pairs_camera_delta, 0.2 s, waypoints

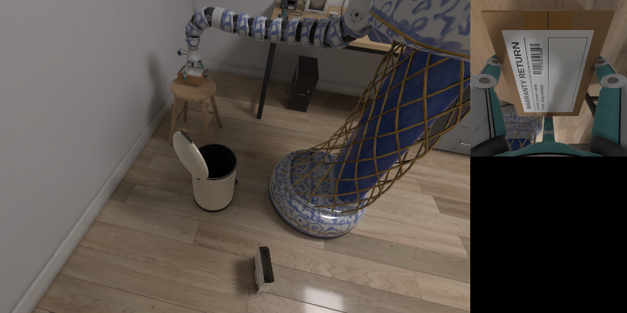R -258 -529 1433, -7 66 75, 69 -51 52, 136, tips 0 -79 147, 65 37 148, -64 37 148. Camera 1249, 8 -66 -75

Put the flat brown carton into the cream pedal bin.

position x=+2 y=-12 z=-13 rotation rx=-0.1 ry=+0.1 rz=-0.1 grip=-15 thumb thumb_x=+0 thumb_y=+11 thumb_z=+3 index index_x=-17 index_y=-10 index_z=+4 middle middle_x=+16 middle_y=-9 middle_z=+3
